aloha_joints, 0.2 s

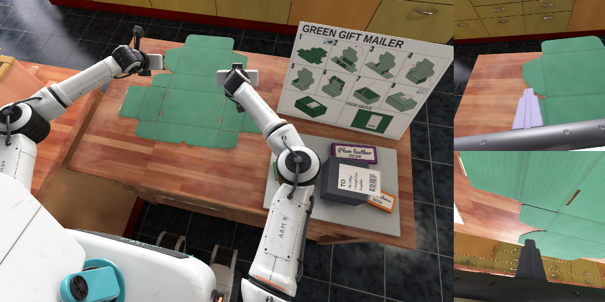R joints 88 11 -102 53 -118 42 -131, 775 -59 898, 72 14 -68, -20 98 0, 0. L joints 89 28 -96 61 -119 55 -128, 758 248 901, 64 9 -77, 14 -99 0, 0. Torso joints 317. Base. Camera 178 -196 1614, 36 14 -92, 23 -97 -5
[1.545, 0.490, -1.676, 1.061, -2.068, 0.965, -2.234, 0.00, 1.541, 0.184, -1.778, 0.926, -2.062, 0.733, -2.290, 0.00, 0.317, 0.000, 0.000, 0.000]

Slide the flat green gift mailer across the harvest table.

[1.497, 0.447, -1.678, 0.962, -2.071, 0.896, -2.261, 0.00, 1.487, 0.113, -1.774, 0.776, -2.031, 0.675, -2.366, 0.00, 0.317, 0.000, 0.000, 0.000]
